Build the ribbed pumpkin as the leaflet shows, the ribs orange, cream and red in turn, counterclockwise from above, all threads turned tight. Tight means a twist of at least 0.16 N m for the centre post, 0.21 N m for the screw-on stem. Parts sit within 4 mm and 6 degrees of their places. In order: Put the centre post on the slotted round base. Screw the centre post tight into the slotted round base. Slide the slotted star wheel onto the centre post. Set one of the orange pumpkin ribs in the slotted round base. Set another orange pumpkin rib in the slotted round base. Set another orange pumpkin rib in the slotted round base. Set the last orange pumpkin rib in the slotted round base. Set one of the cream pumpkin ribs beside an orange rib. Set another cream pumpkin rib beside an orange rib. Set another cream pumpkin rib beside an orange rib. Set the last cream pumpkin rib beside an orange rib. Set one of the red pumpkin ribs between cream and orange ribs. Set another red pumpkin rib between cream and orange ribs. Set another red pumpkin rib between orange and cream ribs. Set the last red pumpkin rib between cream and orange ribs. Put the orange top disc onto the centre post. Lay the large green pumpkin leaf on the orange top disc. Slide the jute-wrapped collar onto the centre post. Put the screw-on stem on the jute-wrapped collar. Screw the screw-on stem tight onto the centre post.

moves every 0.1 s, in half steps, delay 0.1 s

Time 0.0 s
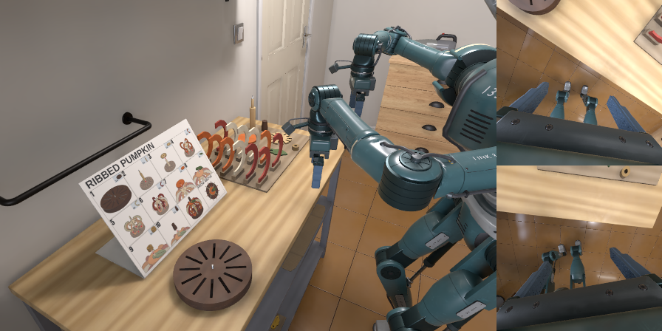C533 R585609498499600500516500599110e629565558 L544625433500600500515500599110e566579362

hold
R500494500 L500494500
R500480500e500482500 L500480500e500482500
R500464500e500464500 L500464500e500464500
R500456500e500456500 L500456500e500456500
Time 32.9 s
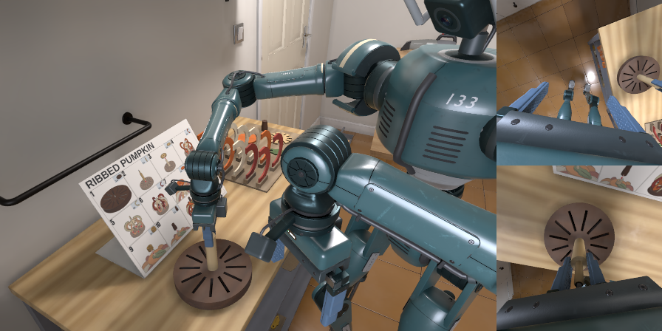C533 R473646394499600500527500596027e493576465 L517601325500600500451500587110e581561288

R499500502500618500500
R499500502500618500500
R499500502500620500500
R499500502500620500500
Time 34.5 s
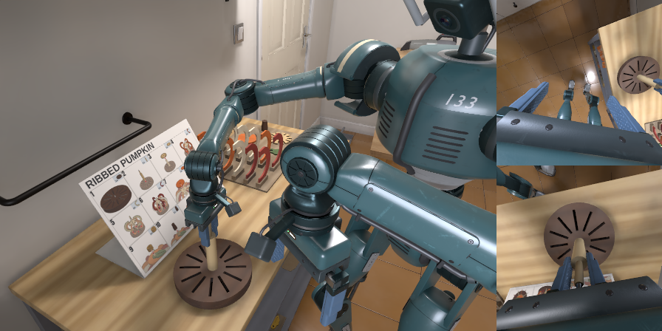C533 R473647395499600501438500421027e495583465 L517601325500600500451500587110e581561288

R501500496500618500500
R501500496499612502500
R501500498497570501500
R501500498498526499500
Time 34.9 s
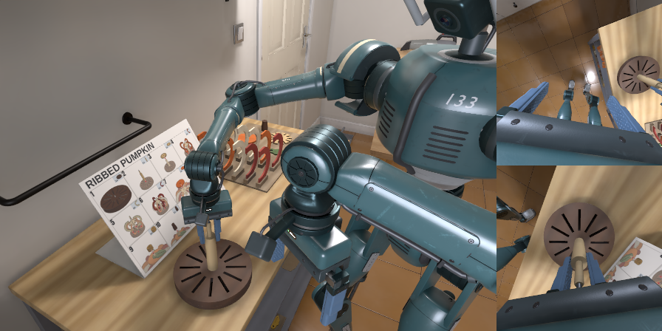C533 R473647395499600501400499491027e495584465 L517601325500600500451500587110e581561288

hold
hold
R501500498500494500510
R501500498500482500500
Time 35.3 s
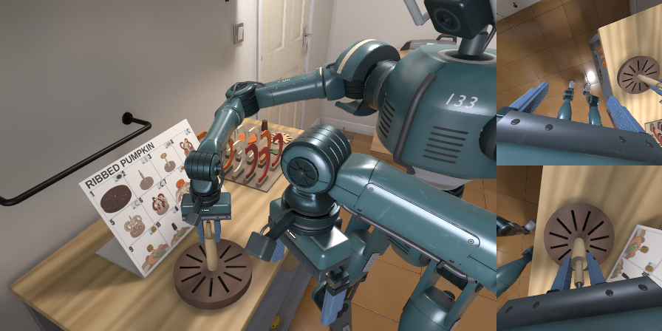C533 R473647394499600501400499496027e495584465 L517601325500600500451500587110e581561288

R501500498500444500500
R500500500500406500500
R499500502500386500500
R499500502500382500500
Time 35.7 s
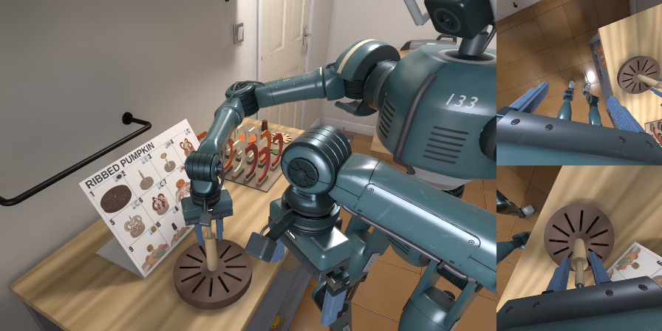C533 R473647394499600501414499449037e495583465 L517601325500600500451500587110e581561288

R500500500500380500500
R500500500500380500500
R500500500500382500500
R499500502500382500500e496486499
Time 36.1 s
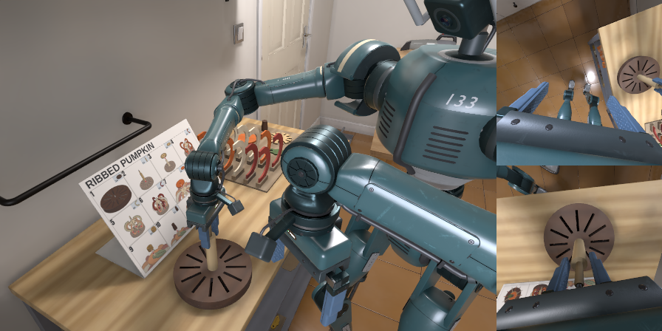C533 R473647394499600501486500401037e494581465 L517601325500600500451500587110e581561288

R499500502500382500500
R500500500500382500500
R500500500500380500500
R500500500500380500500
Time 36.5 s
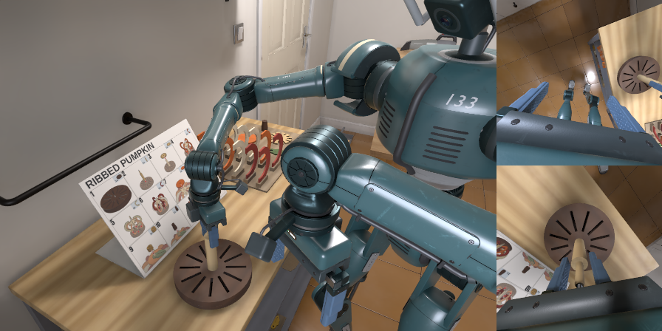C533 R473647394499600501567501426037e494579465 L517601325500600500451500587110e581561288

R500500500500382500500
R500500500500382500500
R500500500500382500500e498488499
R500500500500382500500
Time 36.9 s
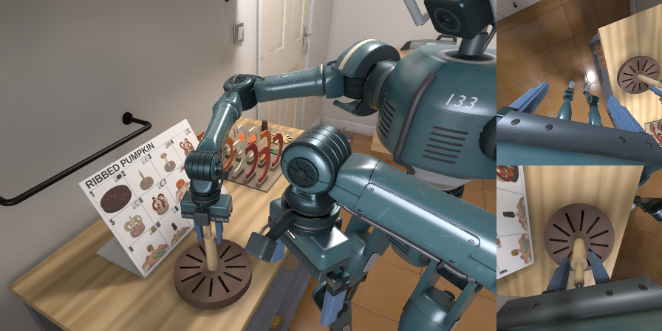C533 R473647394499600501600501505037e493577465 L517601325500600500451500587110e581561288

R500500500500380500500
R500502500500380500500
R500500500500382500500
R500500500500382500500
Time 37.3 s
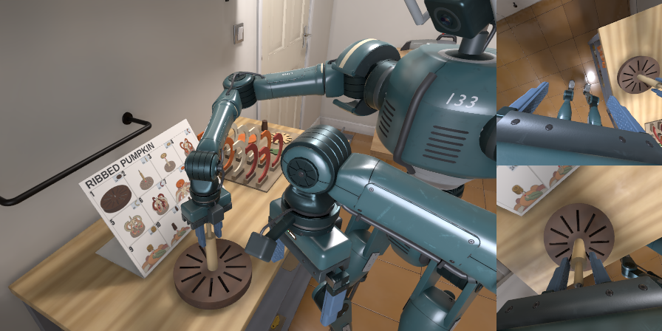C533 R473647394499600501559500580037e493576465 L517601325500600500451500587110e581561288

R500500500500380500500
R500500500500382500500
R500500500500382500500e498490499
R500500500500382500500
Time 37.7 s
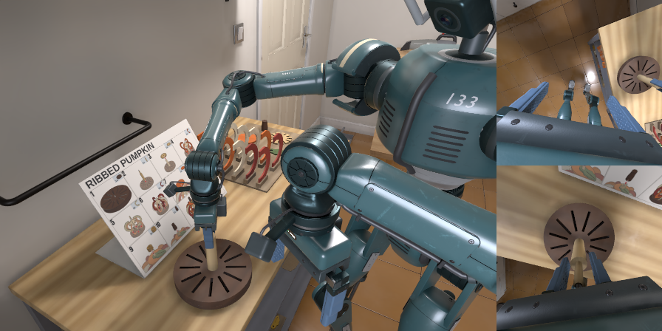C533 R473647394499600500476499597037e493575465 L517601325500600500451500587110e581561288

R500500500502380501500
R500500500500388500500
R499500502500430500500
R499500502
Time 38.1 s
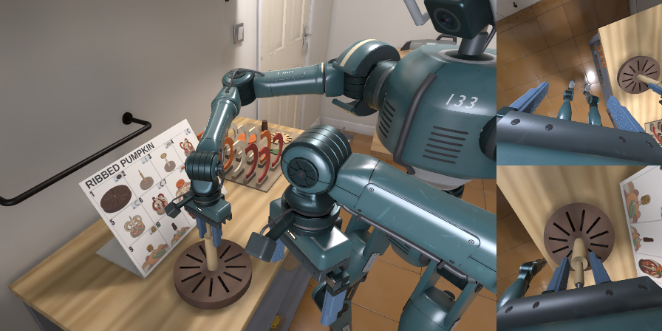C533 R473647394499600500412499548037e493574464 L517601325500600500451500587110e581561288

hold
R500500500500500500500
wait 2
R500500500500506500463
R500500500500516500500
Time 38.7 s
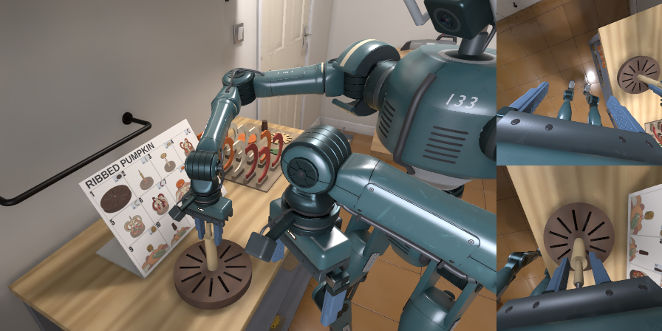C533 R473647395499600501410499545037e493574464 L517601325500600500451500587110e581561288

R500500500500554500500
R500500500500596500500e500498500
R500500500500616500500
R498500499500618500500
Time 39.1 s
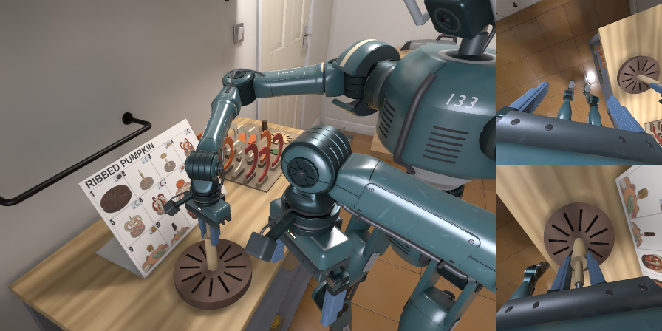C533 R473647394499600501443499582027e493574464 L517601325500600500451500587110e581561288

R497500501500618500500
R497500501500620500500
R499500502500620500500
R499500502500618500500
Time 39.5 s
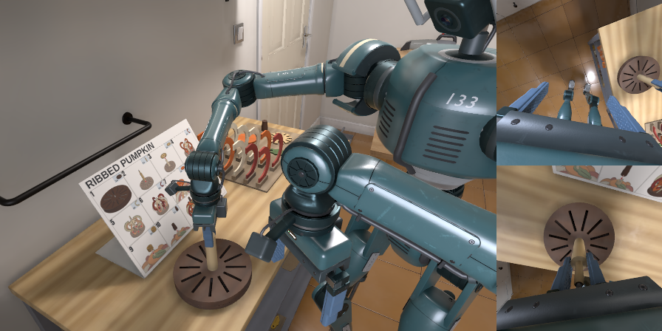C533 R473647394499600501527500596027e493576464 L518601325500600500451500587110e581561288

R499500502500618500500
R499500502500620500500e500502500
R499500502500620500500
R499500502500618500500
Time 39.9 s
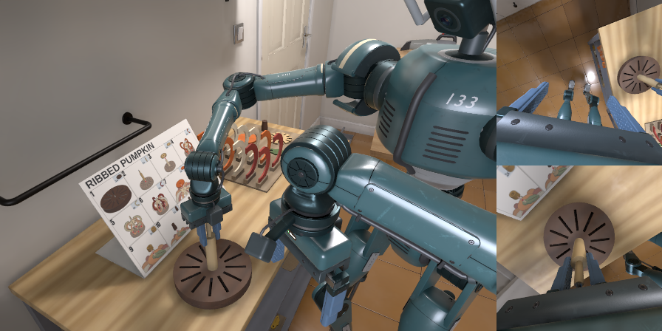C533 R473647394499600501592501540027e493577464 L517601325500600500451500587110e581561288

R501500503500618500500
R501500503500620500500
R501500503500620500500
R502500501500618500500
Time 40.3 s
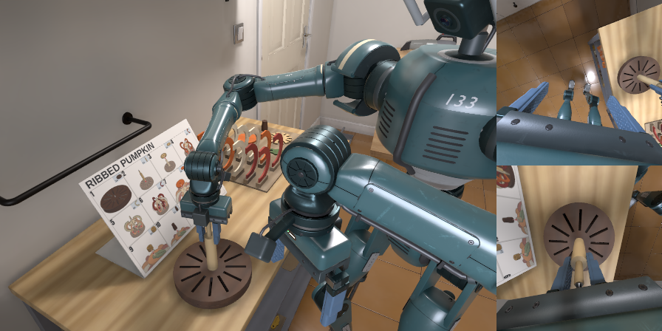C533 R473647394499600501589501455027e494579465 L517601325500600500451500587110e581561288

R502500501500618500500
R502500501500618500500e501502503
R502500501500618500500
R503500499500620500500
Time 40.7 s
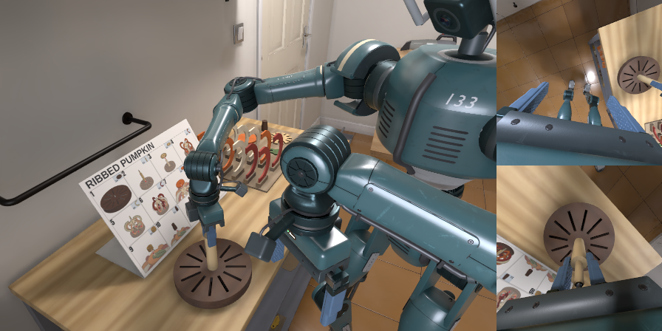C533 R472647395499600501522501402027e494580465 L517601325500600500451500587110e581561288

R503500499500620500500
R503500499500618500500
R503500499500618500500
R503500499500618500500
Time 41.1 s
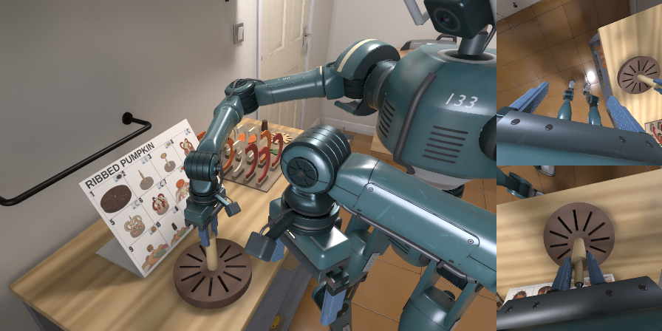C533 R473647395499600501438500421027e495583466 L517601325500600500451500587110e581561288

R503500497500618500500
R501500496500610500500e501504498
R501500496500570500500
hold
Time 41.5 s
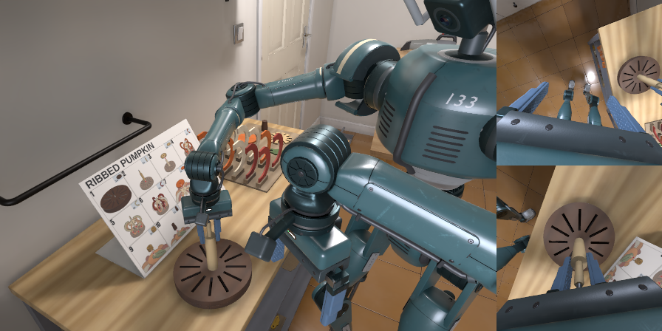C533 R473647395499600501400499491027e495584466 L517601325500600500451500587110e581561288

hold
hold
R500500500500500500500
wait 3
R501500498500494500510
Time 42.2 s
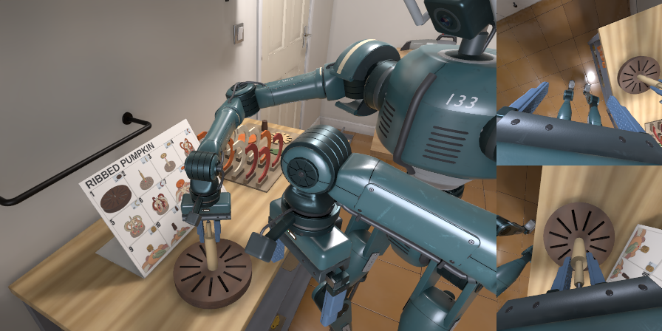C533 R473647395499600501400499496027e495584466 L517601325500600500451500587110e581561288

R499500496500482500500
R499500497500444500500
R500500500500406500500
R501498503500386500500
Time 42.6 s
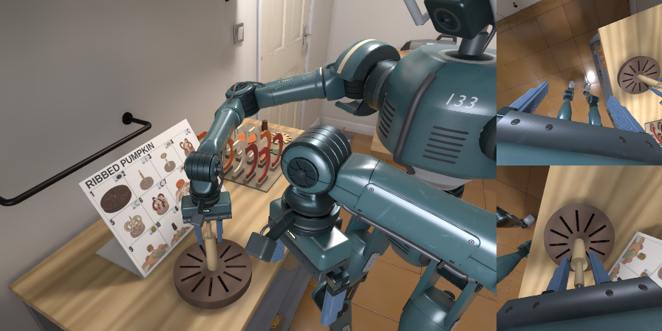C533 R473647394499600501405499468037e495583465 L517601325500600500451500587110e581561288

R502500501500382500500
R500500500500382500500
R498500499500382500500
R499498502500382500500
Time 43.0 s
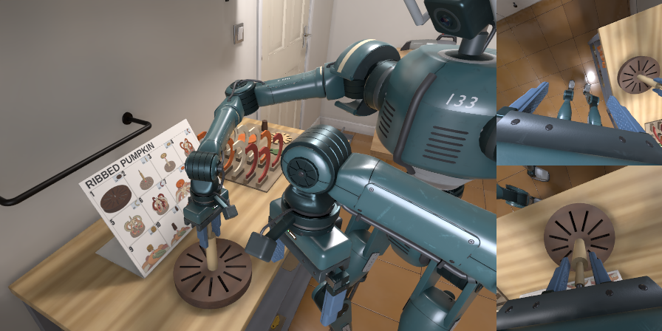C533 R473647395499600501464500407037e494582465 L517601325500600500451500587110e581561288

R501500503500382500500e497484503
R500500500500382500500
R500500500500382500500
R500500500500382500500
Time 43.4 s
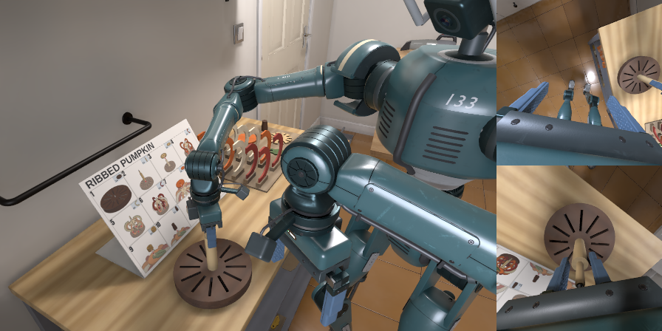C533 R473647395499600501549501413037e494579465 L518601325500600500451500587110e581561288

R500498500500382500500
R500498500500382500500
R500500500500382500500
R500500500500382500500
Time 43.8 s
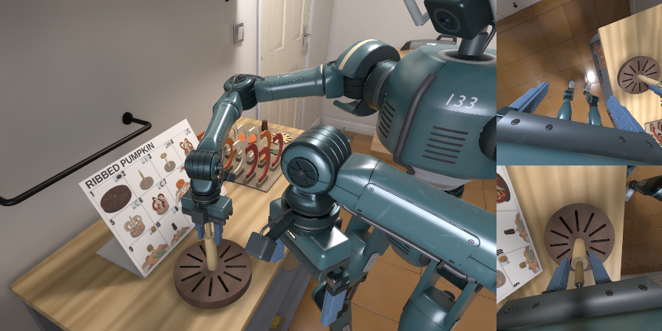C533 R473647395499600501598501482037e494578465 L517601325500600500451500587110e581561288

R500500500500390500500
R500500500500430500500e498490499
R499500502500474500500
hold
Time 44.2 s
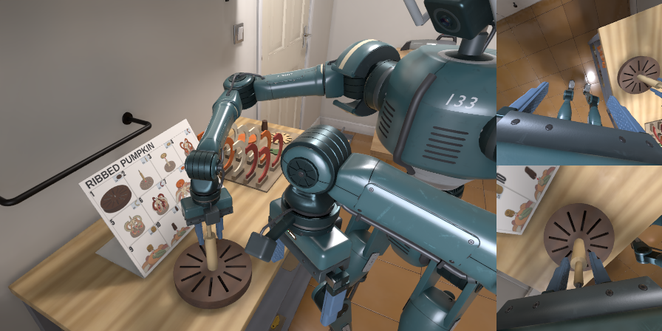C533 R473647395499600501590501544037e493576465 L517601325500600500451500587110e581561288

R500500500
R500500500500502500463
R500500500500504500500
R500500500500514500500
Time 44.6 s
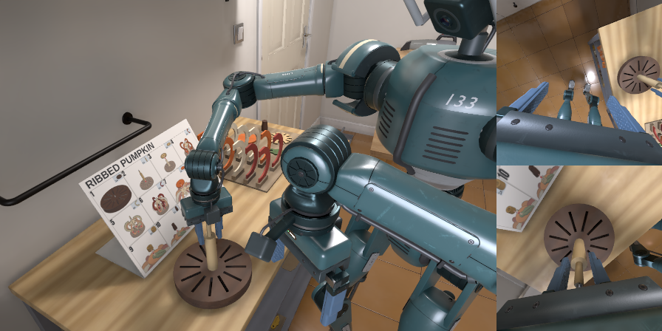C533 R473647395499600500590501544028e493576465 L517601325500600500451500587110e581561288

R502500501500552500500
R500500500500588500500
R500500500500606500500
R500500500500610500500
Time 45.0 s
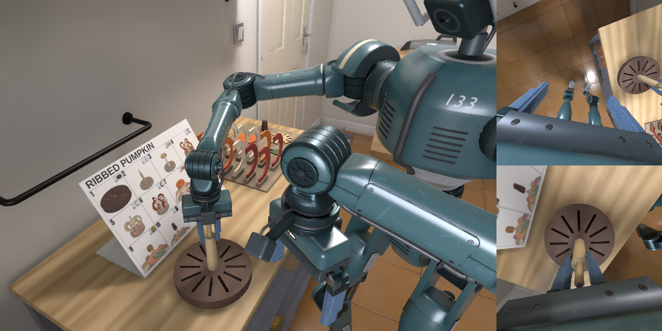C533 R473647395499600501600501500027e494578465 L517601325500600500451500587110e581561288

R500500500500610500500
R500500500500602500500
R498500499500572500500
R498500499500538500500
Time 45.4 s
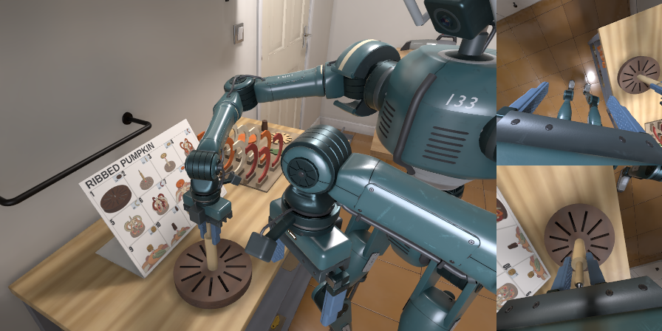C533 R473647395499600501572501431027e494579465 L518601325500600500451500587110e581561288

R498500499500520500500
R497500501500516500500
R497500501500516500500
R497500501500520500500
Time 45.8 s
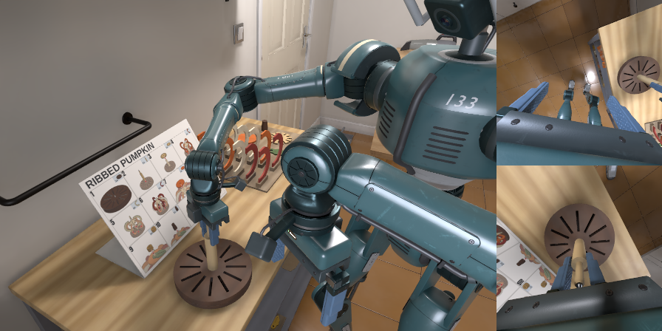C533 R473647395499600501560501420027e494580465 L518601325500600500451500587110e581561288

R498500499499532502500e499494502
R498500499499544502500
R497500501500550500500
R497500501500550500500
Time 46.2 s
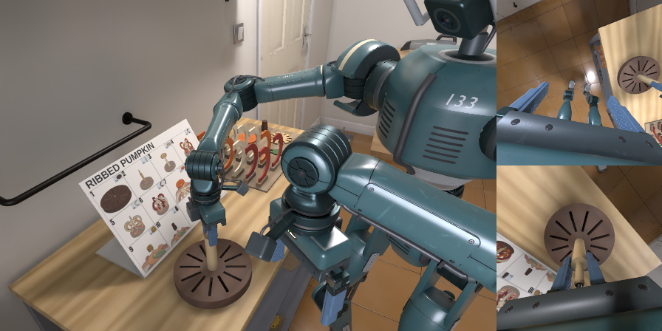C533 R473647395499600501537501407027e494579465 L518601325500600500451500587110e581561288

R497500501500550500500
R499500502500552500500
R500500500500552500500
R500500500500498500500
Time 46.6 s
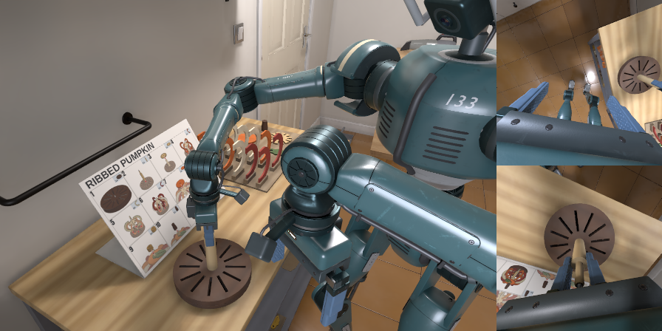C533 R473647395499600501499501400027e494580466 L517601325500600500451500587110e581561288

hold
hold
hold
hold
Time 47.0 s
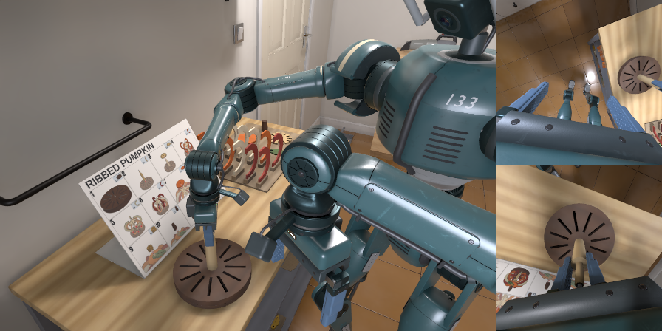C533 R473647395499600501505501400026e494580466 L517601325500600500451500587110e581561288

R500502500500526500500
R500502500500548500500
R500502500500536500500
R500502500500514500500
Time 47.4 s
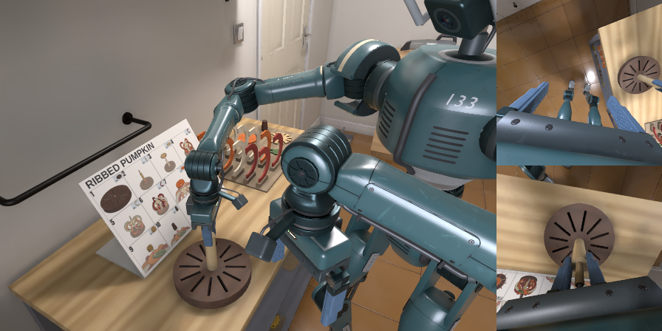C533 R473647395499600501483500401026e494581466 L518601325500600500451500587110e581561288

hold
hold
R499502502500502500528
hold
R500502500
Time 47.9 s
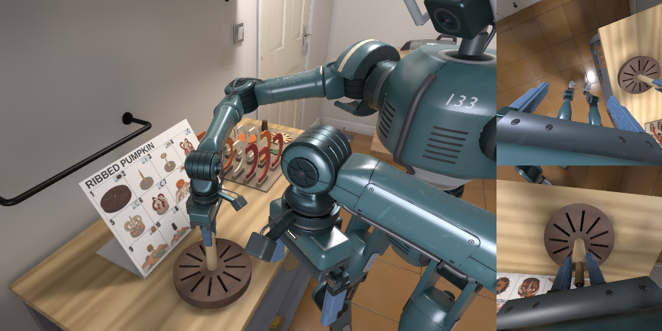C533 R473647395499600501482501402032e494581466 L518601325500600500451500587110e581561288

hold
hold
R500500500
R500488500
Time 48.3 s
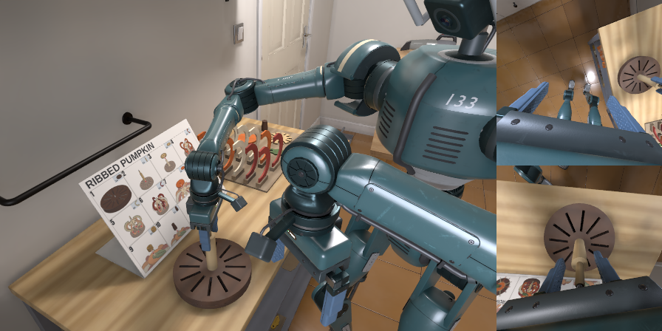C533 R473647395499600501481501402054e494581466 L517601325500600500451500587110e581561288

R500466500
R500440500
R500418500
R500416500
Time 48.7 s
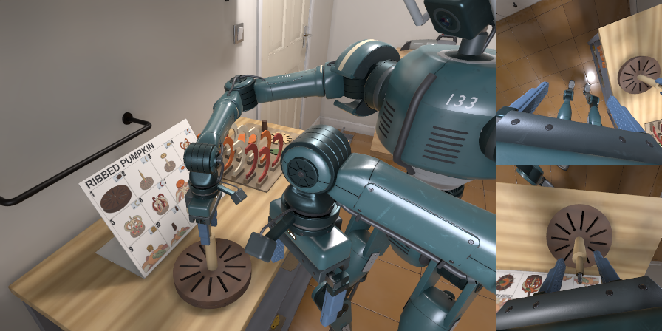C533 R473638395499600501481500402054e494577467 L517601325500600500451500587110e581561288

R500430500
R499456502
R497480501
hold
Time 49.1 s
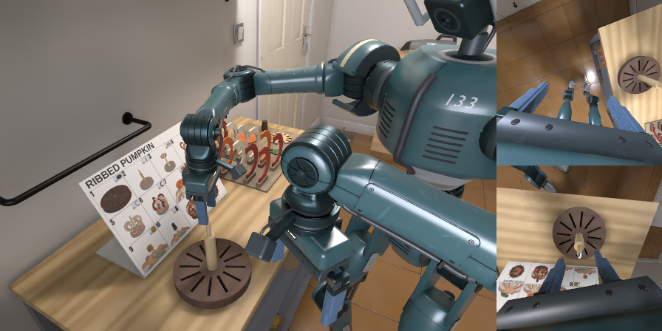C533 R473625395499600500481500402054e493572467 L518601325500600500451500587110e581561288

hold
hold
R502484505500500500540
R507472517500500500540
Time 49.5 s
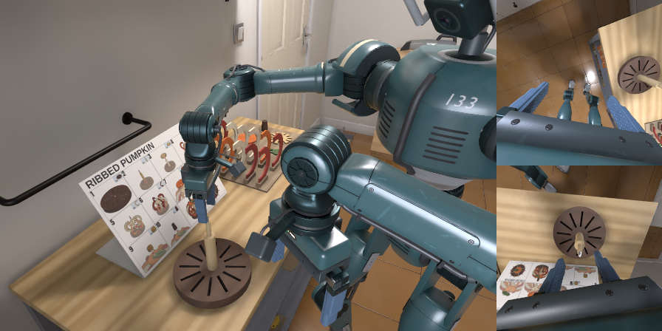C533 R473624395499600501481500402054e493572467 L517601325500600500451500587110e581561288

R518478551500502500540
R529494583500504500540
R536504605500504500538
R540508612501504498500
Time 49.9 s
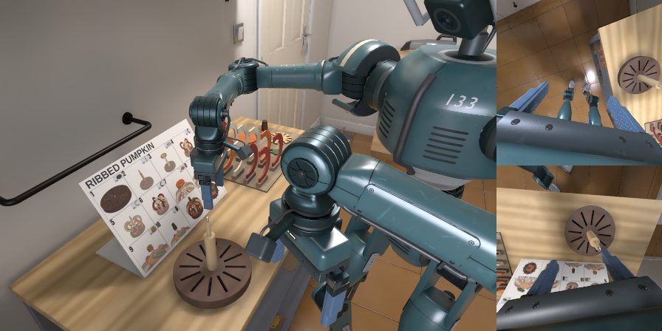C533 R478621411498600500479500402090e498571483 L517601325500600500451500587110e581561288

R541510617501504498500
R541510617501504498500
R541510617500504500500
R541510615500504500500
